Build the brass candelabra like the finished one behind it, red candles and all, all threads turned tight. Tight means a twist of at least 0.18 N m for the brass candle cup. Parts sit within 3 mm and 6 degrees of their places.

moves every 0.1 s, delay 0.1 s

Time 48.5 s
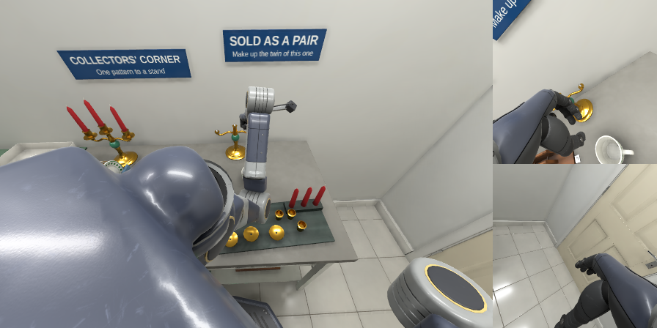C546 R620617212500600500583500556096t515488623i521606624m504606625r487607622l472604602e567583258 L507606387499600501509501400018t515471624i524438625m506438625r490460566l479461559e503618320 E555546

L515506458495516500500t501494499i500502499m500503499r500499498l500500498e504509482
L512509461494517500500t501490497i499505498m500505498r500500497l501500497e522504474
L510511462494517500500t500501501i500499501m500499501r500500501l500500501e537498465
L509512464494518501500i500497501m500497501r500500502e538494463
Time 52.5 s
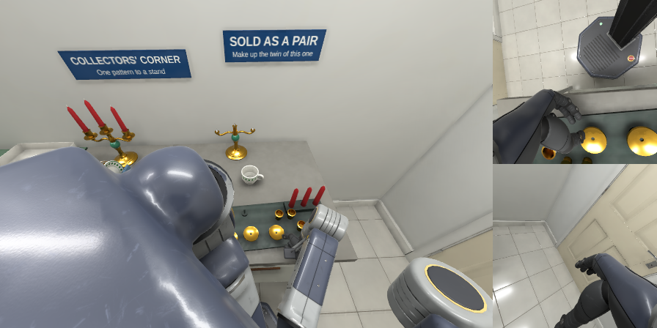C546 R620617212500600500583500557096t515488623i521606624m504606625r487607622l472604602e567583259 L532653307462572558461430560018t515470625i523437625m506437625r490460566l479461559e508607231 E555546

hold
hold
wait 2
L498501500
L498501501
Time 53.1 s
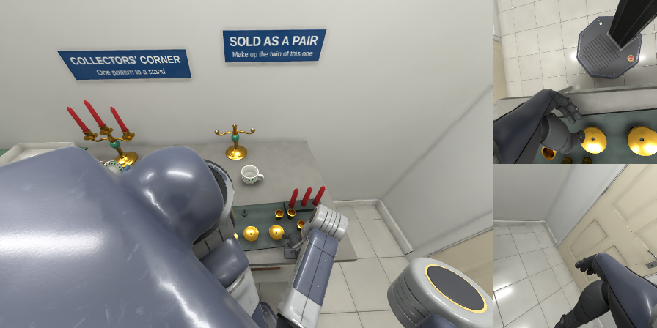C546 R620617212500600500582500557096t515488623i521606624m504606625r487607622l472604602e567583259 L532653307461572558460430560018t515470625i523437625m506437625r490460566l479461559e507607231 E555546

hold
hold
L499500500
L497504504
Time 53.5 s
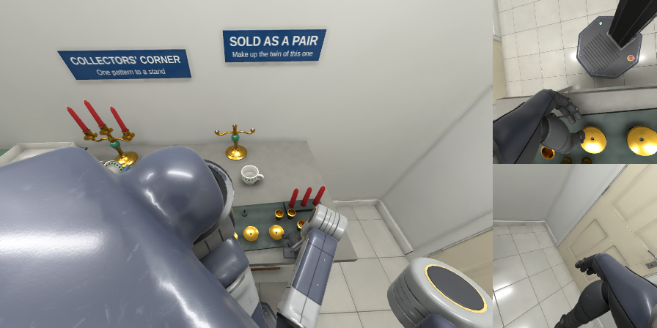C546 R620617212500600500583500556096t515488623i521606624m504606625r487607622l472604602e567583259 L532654308461572558460431560018t515470625i523437625m506437625r490460566l479461559e507607231 E555546

L494509508e503502504
L493508510
L493504509
L494502508
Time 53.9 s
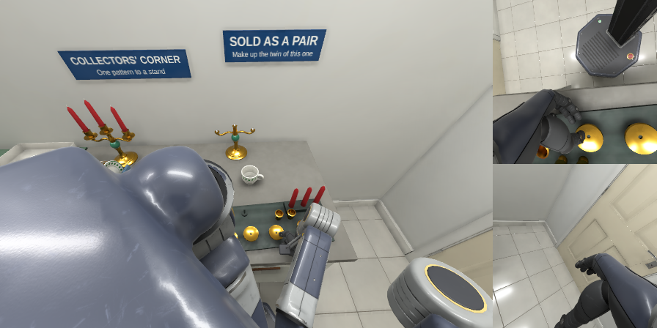C546 R620617212500600500583500557096t515488623i521606624m504606625r487607622l472604602e567583259 L530657311461572558460431560018t515470625i523437625m506437625r490460566l479461559e508608233 E555546

L493501508
L495501506m500499501
L497501503
Lm500498501
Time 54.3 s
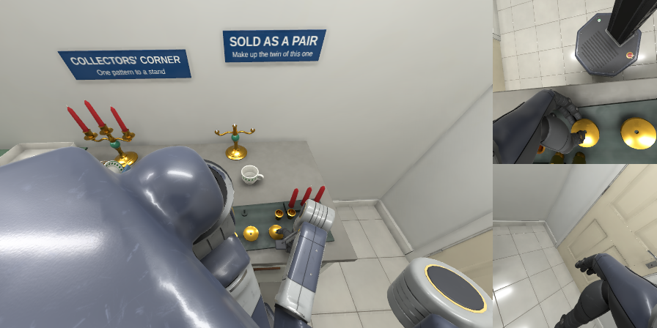C546 R620617212500600500583500556096t515488623i521606624m504606625r487607622l472604602e567583259 L528657313462572558460431560017t515470625i523437625m506438625r490460566l479461559e509610235 E555546

hold
Lt500495500i500503501m500503501
Lt500494500i500504501m500504501
Lt500494500i500505500m500504500
Lt500494499i500507499m500506499
Lt500495500i500507500m500506500
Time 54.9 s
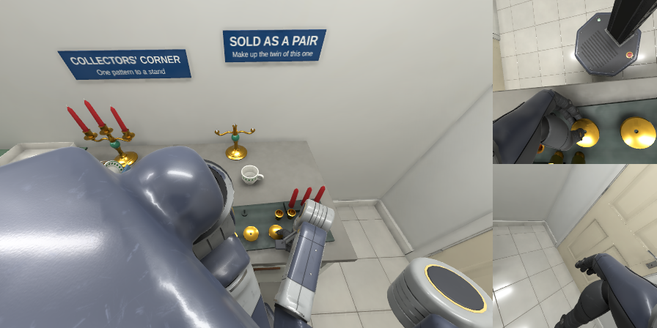C546 R620617212500600500583500557096t515488623i521606624m504606625r487607622l472604602e567583259 L528657313462572558460431560009t515465625i523440626m506441626r490460566l479461559e509610235 E555546

Lt500495500i500506500m500505500
Li500505500m500505500
Lt500497499i500502499m500501499
Lt501492497i499503498m500503498r500499498l500500498
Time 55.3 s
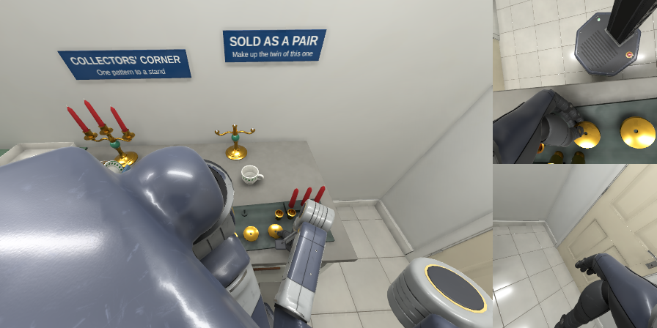C546 R620617212500600500583500557096t515488623i521606624m504606625r487607622l472604602e567583259 L528657313461572558460430560000t515461625i524446626m506446626r490460566l479461559e509610235 E555546

Lt501491496i499503498m500503497r500500497l501500497
Lt501489496i499505498m500506497
Lt501491497r500500497l501499497
L499499499501500500500m499505498r500500497
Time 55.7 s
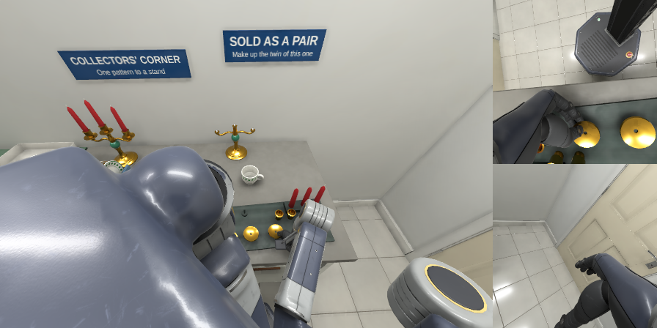C546 R620617212500600500583500557096t515488623i521606624m504606625r487607622l472604602e567583259 L528657313461572558460430560000t515460624i524447625m507446625r490460563l479461557e509610234 E555546

L499497499504500503500l500499498
L500495499508500506500r500500497l500500498
L500493499511500507500
L500492499513500508500t501490497r500499497l500499498
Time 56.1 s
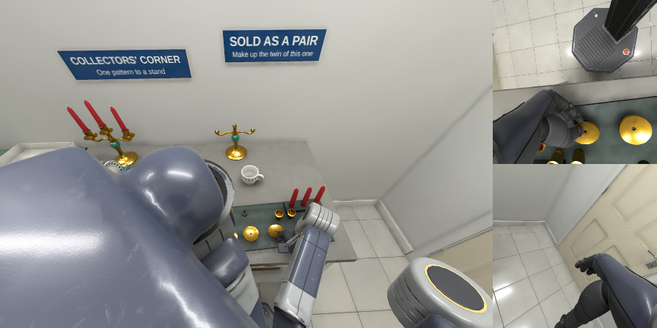C546 R620617212500600500583500557096t515488623i521606624m504606625r487607622l472604602e567583259 L528656313458566562464425556000t515460624i524447625m506447625r490460560l479460554e506610233 E555546

L500492499512500508500
L500494498510500506500
L499496499505500503500r500499498l500499498
hold
